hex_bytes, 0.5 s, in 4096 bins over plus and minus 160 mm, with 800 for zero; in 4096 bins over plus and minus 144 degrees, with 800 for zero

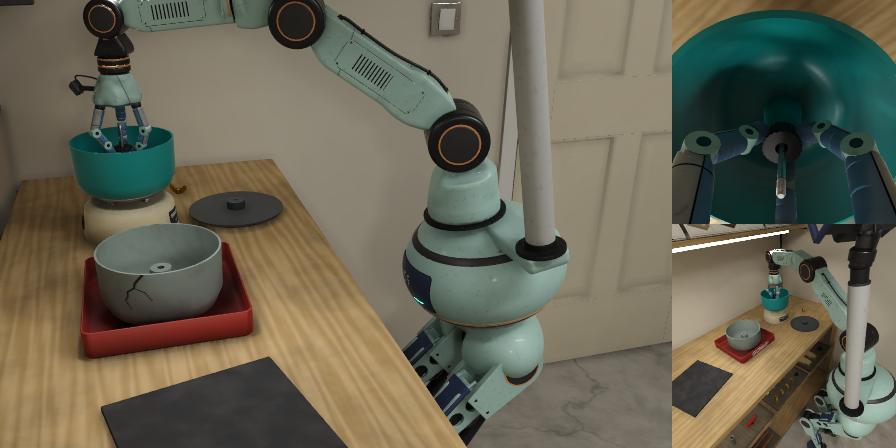R -419 409 1371, -1 100 0, 72 1 69, 30, tips 0 -24 146, 19 11 146, -18 14 146. Base. Camera 585, 0 38 92, 100 0 0

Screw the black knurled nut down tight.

7FF8068017FF8069CEB8280074B8338FD87885C7498CE855800800800
